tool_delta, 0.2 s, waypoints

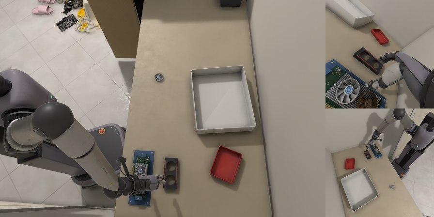R -127 869 85, 2 98 22, 100 0 -7, 67, tips 13 -1 104, 20 79 106, 5 80 105, -8 34 55. Base. Camera 948, -9 91 40, 99 10 0

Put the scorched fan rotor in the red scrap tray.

R478452494501480500499t500500500i500500500m500500500r500500500 B500500500
